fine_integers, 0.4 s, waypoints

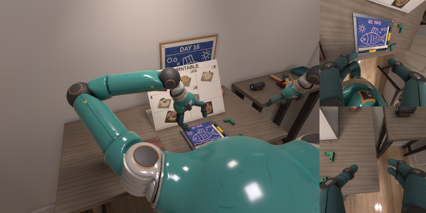R 486 -403 949, 50 7 -87, 23 -97 6, 70, tips 0 -44 146, 12 43 146, -12 43 147. L 357 28 985, 6 -46 -89, 26 -85 45, 70, tips 0 44 145, 12 -43 147, -12 -43 147. Base. Camera -184 195 1471, 80 -3 -59, -7 -100 -4
48608,-40323,94915,-30045,-3791,-8112,6956,0,-4382,14551,1151,4284,14648,-1152,4283,14652,35746,2777,98515,26390,3714,-84,6972,0,4405,14514,1151,-4267,14662,-1152,-4287,14650,0,0,0

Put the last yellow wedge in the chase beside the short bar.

done
